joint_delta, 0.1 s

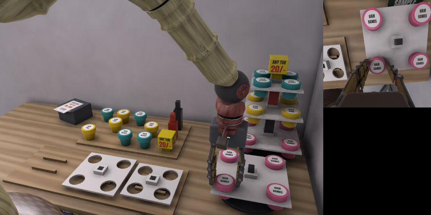R joints 37 21 34 85 0 40 -43, 505 -352 93, 0 0 -100, 10 -99 0, 56. Torso joints 259. Base. Camera -122 -487 618, 80 42 -43, 45 -89 -4

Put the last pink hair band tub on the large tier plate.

R500505501498500497500512 B500500500
